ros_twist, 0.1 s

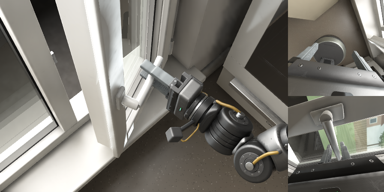R 306 -526 657, 80 -60 0, 0 1 100, 28. L 385 -26 732, 0 0 -100, 0 -100 0, 110. Camera 315 -154 1392, -1 -39 -92, -100 -4 2

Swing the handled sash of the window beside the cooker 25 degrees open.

right_twist: {linear: {x: -0.007, y: 0.002, z: 0.003}, angular: {x: 0.02, y: -0.04, z: 0.04}}
right_gripper: {position: 0.050}
left_twist: {linear: {x: 0.000, y: -0.001, z: 0.000}, angular: {x: 0.00, y: 0.00, z: 0.00}}
left_gripper: {position: 0.110}
